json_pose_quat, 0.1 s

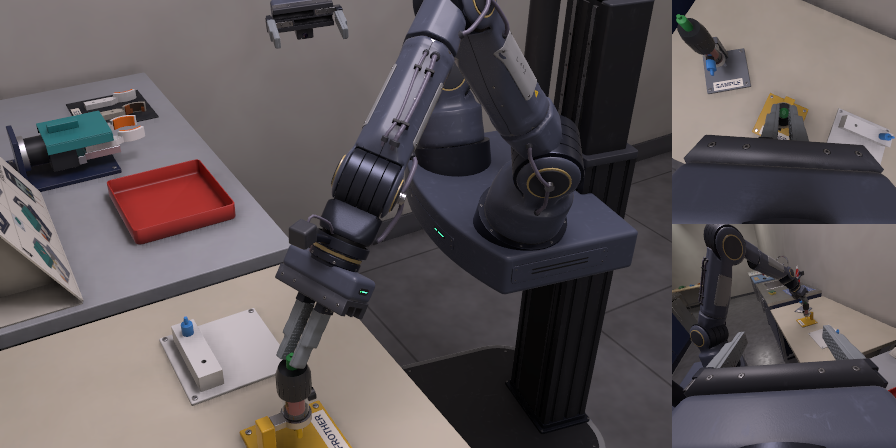R 364 -115 346, 11 98 -14, 99 -12 -6, 110. L 563 481 163, 53 29 -80, 49 -87 0, 13. Camera 710 1176 791, -24 -81 -53, -95 30 -2
{"right": {"position": [0.364, -0.115, 0.346], "rotation": [0.452, -0.576, -0.486, -0.477], "gripper": 0.110}, "left": {"position": [0.563, 0.481, 0.163], "rotation": [0.079, -0.918, -0.239, -0.308], "gripper": 0.013}}

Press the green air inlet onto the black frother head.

{"right": {"position": [0.365, -0.115, 0.346]}, "left": {"position": [0.562, 0.480, 0.153], "rotation": [0.077, -0.919, -0.239, -0.304], "gripper": 0.000}}
